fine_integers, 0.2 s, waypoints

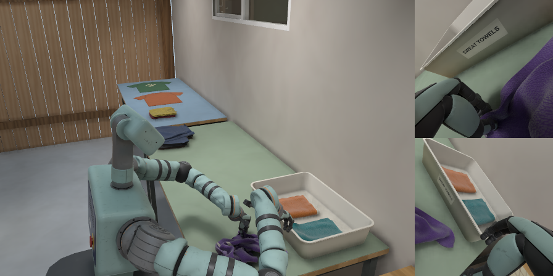R 539 -129 172, 0 0 -100, 97 24 0, 54, tips 13 6 104, 18 73 105, 4 73 105. L 523 97 13, -4 -2 -100, -86 -52 4, 1, tips 12 -24 104, 18 -38 104, 3 -37 105. Base. Camera -46 -944 939, 34 86 -38, 92 -38 -3
53854,-12897,17211,-19333,-24697,12,5372,1263,630,10432,1762,7252,10516,355,7272,10511,52257,9683,1282,27031,-15277,-384,54,1200,-2432,10399,1775,-3762,10393,330,-3731,10505,0,0,0

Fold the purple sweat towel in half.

53974,-12081,16611,-19506,-24650,-83,5423,1269,569,10432,1760,7274,10515,350,7301,10507,51713,10988,1782,27050,-15293,-388,0,1587,-5482,9095,1520,-1970,9388,433,-2773,9919,-7,-91,-1
